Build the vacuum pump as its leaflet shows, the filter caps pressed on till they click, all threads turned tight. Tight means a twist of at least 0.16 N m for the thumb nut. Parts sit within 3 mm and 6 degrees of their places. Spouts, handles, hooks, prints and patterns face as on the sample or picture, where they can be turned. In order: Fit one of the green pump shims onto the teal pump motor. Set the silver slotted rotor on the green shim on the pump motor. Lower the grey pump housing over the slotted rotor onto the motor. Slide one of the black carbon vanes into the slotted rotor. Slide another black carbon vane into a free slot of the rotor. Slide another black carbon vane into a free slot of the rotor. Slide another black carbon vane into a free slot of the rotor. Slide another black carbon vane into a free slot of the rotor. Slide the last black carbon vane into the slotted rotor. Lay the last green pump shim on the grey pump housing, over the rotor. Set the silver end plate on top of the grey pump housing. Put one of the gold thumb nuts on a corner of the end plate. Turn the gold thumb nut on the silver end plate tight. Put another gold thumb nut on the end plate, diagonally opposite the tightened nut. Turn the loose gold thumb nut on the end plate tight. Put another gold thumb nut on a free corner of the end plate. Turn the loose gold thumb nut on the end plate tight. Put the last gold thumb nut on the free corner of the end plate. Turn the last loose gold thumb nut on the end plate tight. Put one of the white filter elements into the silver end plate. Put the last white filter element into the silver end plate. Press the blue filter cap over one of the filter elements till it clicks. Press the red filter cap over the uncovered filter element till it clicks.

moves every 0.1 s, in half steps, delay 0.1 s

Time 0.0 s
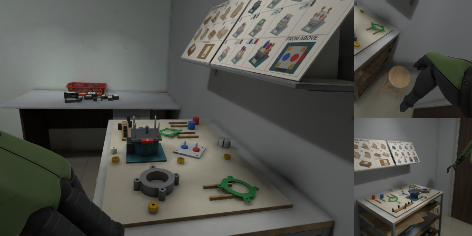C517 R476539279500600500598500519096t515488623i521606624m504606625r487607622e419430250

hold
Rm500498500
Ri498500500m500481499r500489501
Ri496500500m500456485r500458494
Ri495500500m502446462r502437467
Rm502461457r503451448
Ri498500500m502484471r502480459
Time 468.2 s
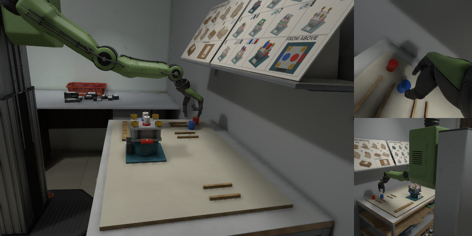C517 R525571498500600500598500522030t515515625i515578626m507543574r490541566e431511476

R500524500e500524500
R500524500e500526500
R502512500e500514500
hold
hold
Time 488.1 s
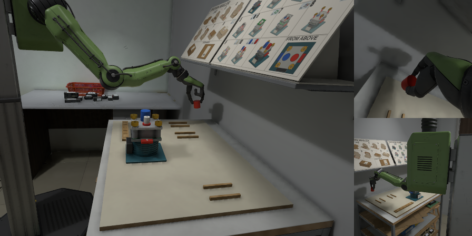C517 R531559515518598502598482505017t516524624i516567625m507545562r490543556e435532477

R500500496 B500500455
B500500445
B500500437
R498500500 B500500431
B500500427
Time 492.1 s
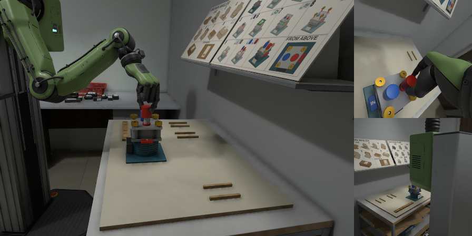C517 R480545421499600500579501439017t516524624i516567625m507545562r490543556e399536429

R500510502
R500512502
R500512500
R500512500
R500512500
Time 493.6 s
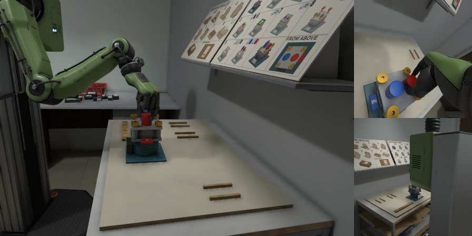C517 R480552421499600500580501440016t515525624i517567625m507545563r490543556e395538429

R500518500r500500499
R500522500t506540482
R500526500
R500530498
R500532498t506539483i507460480
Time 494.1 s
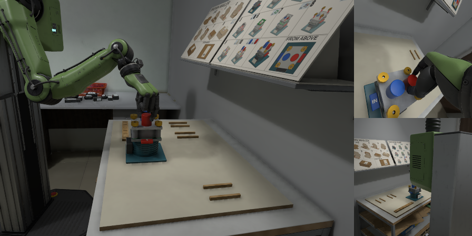C517 R480552422501600500581499441016t514526623i516567625m507545563r490543556e395539429

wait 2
R500532496
hold
R500524496
R500516496
R500508496
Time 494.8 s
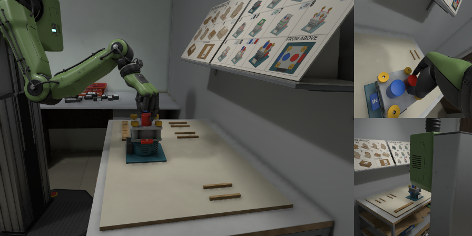C517 R480552422500600500581500441016t513526623i515567625m507545563r490543556e395539429

R500502498
R500500498
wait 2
Rt502521494i503478493
Rt499500500i500499500
Rt500499500i500502500
Rt500498500i500503500
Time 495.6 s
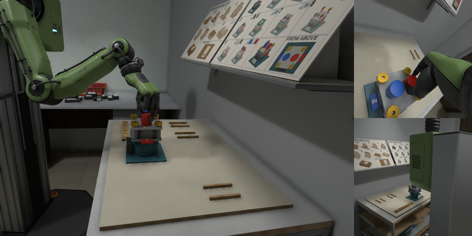C517 R480552422499600500581501441019t513523624i515569625m507545563r490543556e395538429

Rt500497500i500503500
Rt500495500i500505500m500499503r500499502
Rt501496500m500499506r500498506
Rt501499500i500502500m500500506r500497507
Rt501501500m499500506r500498506
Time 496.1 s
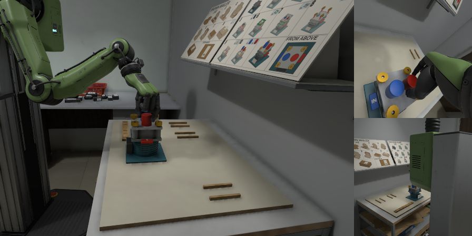C517 R480552421499600500581501441026t514518624i515574625m507544569r490541561e395538429

Rm499499505r500499504
Rr500500503
Rm500500502
hold
R500486500500502500500t500491501i500508500
R500464500t500483501i500517500
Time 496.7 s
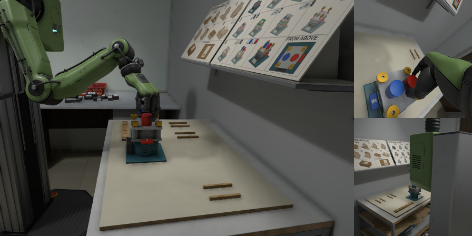C517 R480551421499600500580501440027t514518624i515576626m506543574r490540566e396538429

R500438500498502500500t500482500i500518500
R500416500500504500500
R500416500
R500434500500502502500t501498500
R500458500
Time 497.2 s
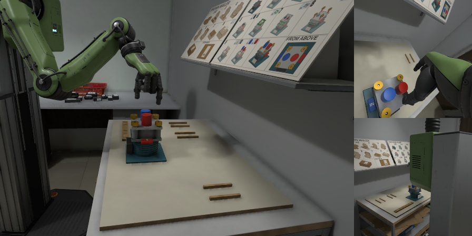C517 R480533421499600500579500438054t515500624i515594626m506544574r490540566e405531428

hold
hold
hold
R500500500
hold
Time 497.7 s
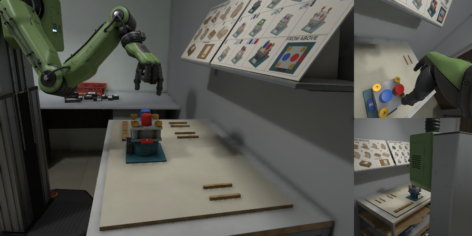C517 R480530421499600500579501438055t515499625i515594626m506544574r490540566e407530428

hold
hold
hold
hold
hold
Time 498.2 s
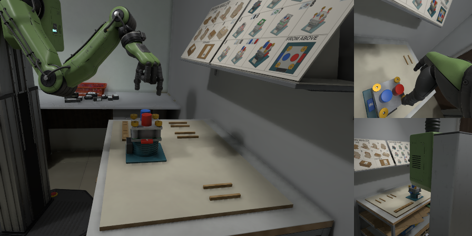C517 R480530421499600500579501438055t515499625i515594626m506544574r490540566e407530428

done
